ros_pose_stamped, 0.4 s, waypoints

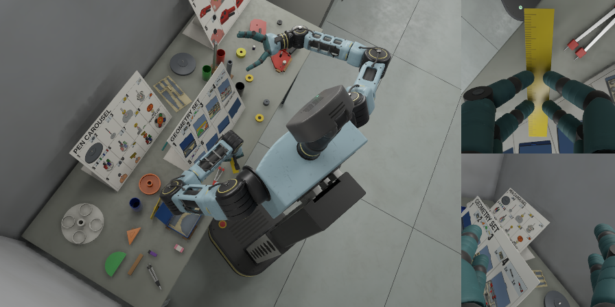R 520 -199 393, 35 93 -8, 86 -29 41, 112, tips 19 -66 131, 19 66 131, -19 66 131, -19 -66 131. L 294 14 80, 4 -14 -99, 39 92 -11, 8, tips 19 12 131, 19 -12 131, -19 -12 131, -19 12 131. Base. Camera -39 460 1560, 21 -28 -93, -62 -78 9
right_pose: {position: {x: 0.5204, y: -0.1994, z: 0.3931}, orientation: {x: -0.502, y: -0.536, z: -0.627, w: 0.261}}
right_gripper: {position: 0.1117}
right_thumb: {thumb_x: 0.0186, thumb_y: -0.0658, thumb_z: 0.1312}
right_index: {index_x: 0.0186, index_y: 0.0657, index_z: 0.1312}
right_middle: {middle_x: -0.0186, middle_y: 0.0657, middle_z: 0.1312}
right_ring: {ring_x: -0.0186, ring_y: -0.0657, ring_z: 0.1312}
left_pose: {position: {x: 0.2943, y: 0.0139, z: 0.0796}, orientation: {x: 0.195, y: 0.978, z: -0.065, w: 0.036}}
left_gripper: {position: 0.0082}
left_thumb: {thumb_x: 0.0186, thumb_y: 0.0125, thumb_z: 0.1307}
left_index: {index_x: 0.0186, index_y: -0.0119, index_z: 0.1311}
left_middle: {middle_x: -0.0186, middle_y: -0.0118, middle_z: 0.1312}
left_ring: {ring_x: -0.0186, ring_y: 0.0124, ring_z: 0.1312}
base: {forward: 0.0000, left: 0.0000, turn_left: 0.000}

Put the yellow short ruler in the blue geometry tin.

right_pose: {position: {x: 0.5206, y: -0.1993, z: 0.3929}, orientation: {x: -0.503, y: -0.536, z: -0.626, w: 0.261}}
left_pose: {position: {x: 0.2729, y: 0.0626, z: 0.0887}, orientation: {x: -0.077, y: 0.990, z: -0.096, w: 0.068}}
left_gripper: {position: 0.0000}
left_thumb: {thumb_x: 0.0186, thumb_y: 0.0042, thumb_z: 0.1274}
left_index: {index_x: 0.0186, index_y: 0.0019, index_z: 0.1247}
left_middle: {middle_x: -0.0186, middle_y: 0.0021, middle_z: 0.1247}
left_ring: {ring_x: -0.0186, ring_y: -0.0017, ring_z: 0.1250}
base: {forward: 0.0000, left: -0.0001, turn_left: 0.000}
